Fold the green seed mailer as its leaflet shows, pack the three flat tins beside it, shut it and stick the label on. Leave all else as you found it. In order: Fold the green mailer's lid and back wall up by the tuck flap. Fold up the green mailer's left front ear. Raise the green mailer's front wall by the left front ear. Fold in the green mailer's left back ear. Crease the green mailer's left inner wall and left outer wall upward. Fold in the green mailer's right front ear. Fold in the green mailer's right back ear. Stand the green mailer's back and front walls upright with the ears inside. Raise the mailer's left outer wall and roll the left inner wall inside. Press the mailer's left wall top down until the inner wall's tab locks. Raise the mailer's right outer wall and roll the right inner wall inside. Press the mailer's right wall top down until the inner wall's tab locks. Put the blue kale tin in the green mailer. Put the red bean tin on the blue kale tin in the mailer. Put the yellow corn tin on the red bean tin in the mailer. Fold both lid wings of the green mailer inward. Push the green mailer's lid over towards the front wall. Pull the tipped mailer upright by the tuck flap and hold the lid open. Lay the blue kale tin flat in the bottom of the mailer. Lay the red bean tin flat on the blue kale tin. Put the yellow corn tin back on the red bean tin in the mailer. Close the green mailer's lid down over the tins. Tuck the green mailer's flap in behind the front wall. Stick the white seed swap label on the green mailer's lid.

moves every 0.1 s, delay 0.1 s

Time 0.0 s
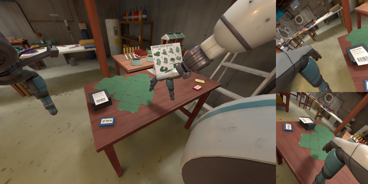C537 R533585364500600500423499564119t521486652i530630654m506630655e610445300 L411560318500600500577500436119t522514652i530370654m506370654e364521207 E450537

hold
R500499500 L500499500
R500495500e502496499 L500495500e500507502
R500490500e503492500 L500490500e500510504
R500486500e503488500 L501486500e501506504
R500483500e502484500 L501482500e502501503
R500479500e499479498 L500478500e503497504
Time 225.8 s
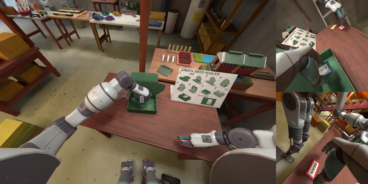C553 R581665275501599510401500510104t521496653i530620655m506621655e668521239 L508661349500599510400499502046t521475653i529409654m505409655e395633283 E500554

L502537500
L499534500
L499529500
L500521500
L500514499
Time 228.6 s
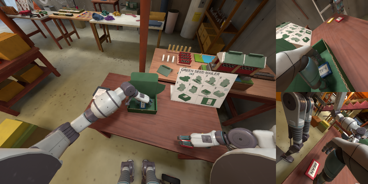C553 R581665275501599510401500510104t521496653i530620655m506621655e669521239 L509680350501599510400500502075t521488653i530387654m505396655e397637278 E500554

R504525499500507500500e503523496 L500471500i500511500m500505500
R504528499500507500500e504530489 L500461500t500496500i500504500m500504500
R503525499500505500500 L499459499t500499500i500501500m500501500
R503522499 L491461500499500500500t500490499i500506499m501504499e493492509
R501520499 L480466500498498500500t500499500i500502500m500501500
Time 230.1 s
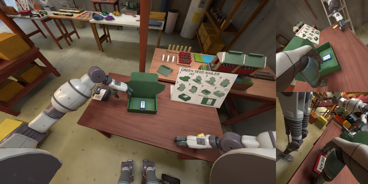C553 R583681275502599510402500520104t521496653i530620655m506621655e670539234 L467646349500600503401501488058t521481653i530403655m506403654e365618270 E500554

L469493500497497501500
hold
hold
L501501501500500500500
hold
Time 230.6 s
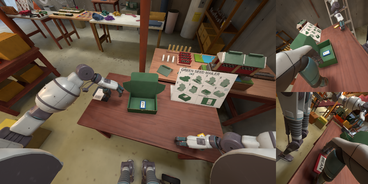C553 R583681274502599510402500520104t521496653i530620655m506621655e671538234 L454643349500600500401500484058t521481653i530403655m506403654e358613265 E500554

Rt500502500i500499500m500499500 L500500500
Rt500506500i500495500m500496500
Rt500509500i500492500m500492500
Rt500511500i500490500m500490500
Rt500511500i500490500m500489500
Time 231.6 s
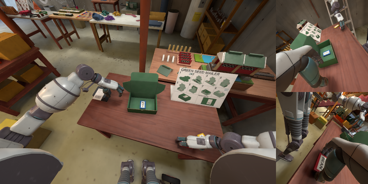C553 R583681274502599510402500520074t521510653i530605655m506605655e671538234 L454643349500600500401500484058t521481653i530403655m506403654e358613265 E500554

Rt503539494i499477498m500488498
Rt503537494i499476497
Rt503539493i499473497m500485498
hold
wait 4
R500486502
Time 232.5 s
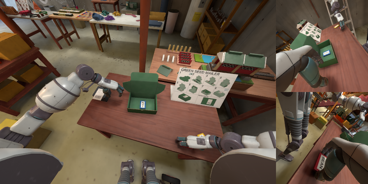C553 R583681274502599510402500520071t521513653i529604655m505605654e671538234 L454643349500600500401500484058t521481653i530403655m506403654e358613265 E500554

R501471504
R500465505
R499468503e494459522
R501472503500501500500e488454536 Le501501500
R500474503e484455545
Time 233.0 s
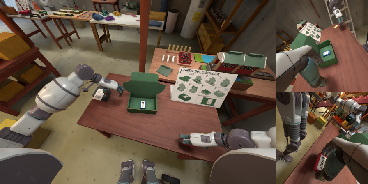C553 R583668276502599510402500520071t521513653i529604655m505605654e669522241 L454643349500600500401500484058t521481653i530403655m506403654e358613265 E500554

R499476504e481457542
R498483502e485471529
Re492486516
R500499499t502540492e498497505
Re500500500
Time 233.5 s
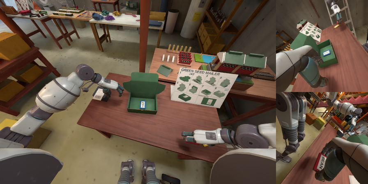C553 R583658277503599510402500521071t521513653i529604655m505605654e661504258 L454643349500600500401500484058t521481653i530403655m506403654e358613265 E500554

Re500501499
Re500501500
R499500500500499500500e500502499
Re500501500
R500500500500500500500 L500500500
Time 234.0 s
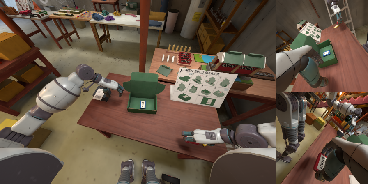C553 R583658277502599510402500520071t521513653i529604655m505605655e661504258 L454643350500600500401500484058t521481653i530403655m506403654e358613265 E500554

hold
hold
hold
R499500501
R498500501
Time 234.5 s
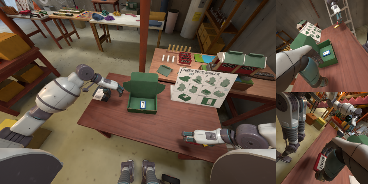C553 R583658277502599510402500520071t521513653i529604655m505605655e661504257 L454643349500600500401500484058t521481653i530403655m506403654e358613265 E500554

R497501501e506509486
Re506510482
R500500501
R500500500500501500500t501539492i500474496
Re505507482
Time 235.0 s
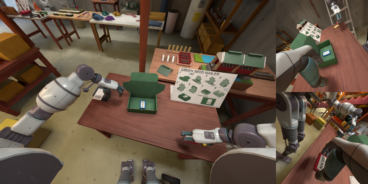C553 R582659278502599510402500521071t521513653i529604655m505605655e664508252 L454643350500600500401500484058t521481653i530403655m506403654e358613265 E500554

R498500501
R498500501e506511481 Le500498499
R497502500e506513482 Le499501500
R496500502e504512483
R495501503e505513484
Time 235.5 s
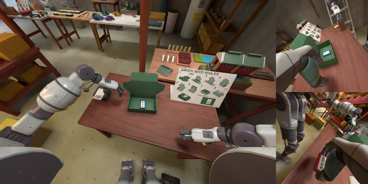C553 R581659279502599510402500521071t520513653i530604655m506605655e666513244 L454644351500600500401500483058t521481653i530403655m506403654e358613266 E500554

R495501504e504515485
R495501504e504515485
R494500505t503539493i500475497
R491502505e503515496
R492502506e501510505
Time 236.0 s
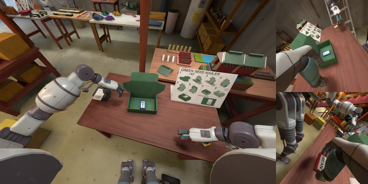C553 R578659280502599510402500521071t520513653i530604655m506605655e669520235 L454643349500600500401500484058t521481653i530403655m506403654e358613265 E500554

R490502508e501510509
R484502512e502521505
R479501517t504538493i500476497m500486498
R477500519
R479497520501499500500
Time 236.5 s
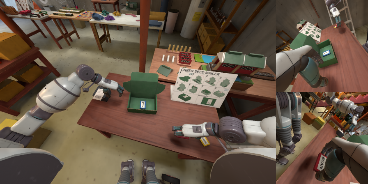C553 R570661287502600510402500521071t520512653i530604655m506605655e670531237 L454643349500600500401500484058t521481653i530403655m506403654e358613265 E500554

R480497519
R480497519
R480495520500499500500
R481494520e494544498
R481493520501499501500
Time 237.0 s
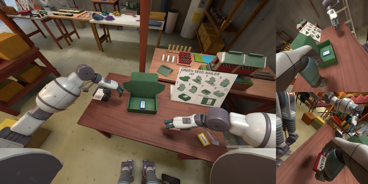C553 R559659297502599510402500519071t520512653i530604655m506605655e669556231 L454643350500600500401500484058t521481653i530403655m506403654e358613265 E500554

R481492520
R481491518500499500500
R482490519
R483490518
R484490517
